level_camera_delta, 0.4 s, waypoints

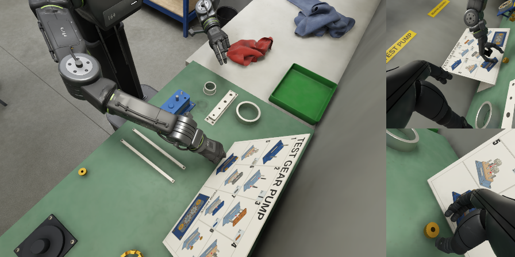R 88 643 241, 0 100 0, 99 0 -12, 36, tips 13 15 105, 20 63 105, 5 63 105, -8 34 56, -18 33 50. L 127 525 574, 42 72 -55, 0 61 79, 80, tips 13 7 104, 20 -85 106, 5 -86 105, -9 -34 55, -19 -34 49. Base. Camera 690, 4 88 47, 100 -4 0

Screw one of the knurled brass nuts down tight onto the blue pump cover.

R498529509500500501501t500500500i500500500m500500500r500500500l500501500 L500500500500500500499t500501500i500501500m500500500r500500500l500500500 B500500500
